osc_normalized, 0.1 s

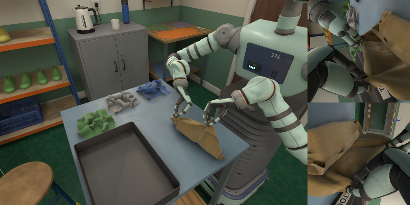R 503 -81 98, 69 15 -71, -21 98 0, 0, tips 13 30 105, 18 41 105, 2 38 105. L 471 50 143, 69 14 -71, -20 98 0, 0, tips 12 -31 105, 18 -40 105, 3 -37 105. Base. Camera 871 332 576, -41 -68 -60, -85 53 -1

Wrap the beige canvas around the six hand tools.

[0.023, 0.004, 0.002, 0.000, 0.000, 0.000, 1.00, 0.000, 0.000, 0.000, 0.000, 0.000, 0.000, 0.000, 0.000, 0.000, 0.029, 0.001, -0.001, 0.000, 0.000, 0.000, 1.00, 0.000, 0.000, 0.000, 0.000, 0.000, 0.000, 0.000, 0.000, 0.000, -0.029, 0.000, 0.000]
